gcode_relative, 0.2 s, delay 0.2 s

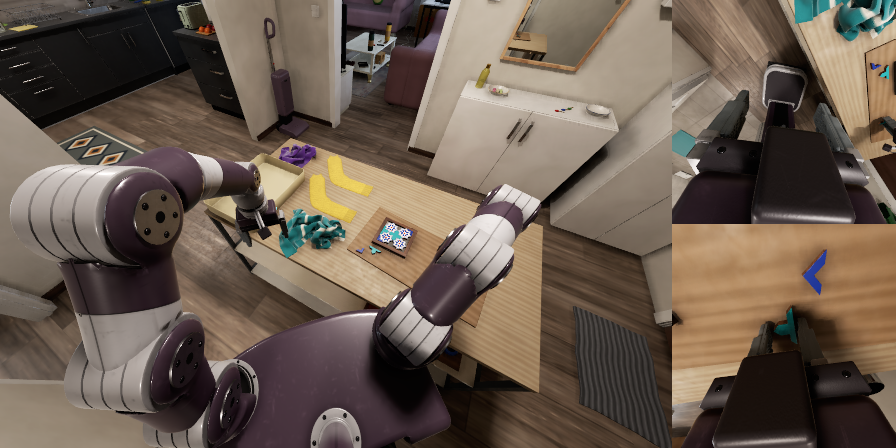R 219 -495 30, 0 1 -100, -79 -61 -1, 38. L 409 62 333, 0 0 -100, 0 -100 0, 94. Base. Camera 12 -24 877, 57 -17 -81, -29 -96 0

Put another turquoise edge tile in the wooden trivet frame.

T1 G91 G1 X-0.2 Y0.3 Z0.8 A0.0 B0.0 C0.0 S25.4
